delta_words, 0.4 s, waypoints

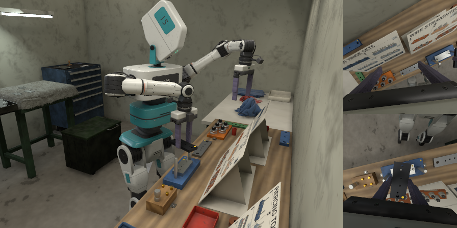R 66 507 1043, 0 100 0, 74 0 68, 56. L 382 330 1271, 0 100 0, -71 0 -71, 128. Base. Camera 687, 1 33 94, 100 -2 0

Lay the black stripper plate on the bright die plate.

R right 1 down 2 away 5 ccw 24 close 10 L right 47 down 9 away 51 tipnear 3 cw 2 tipright 3 close 41
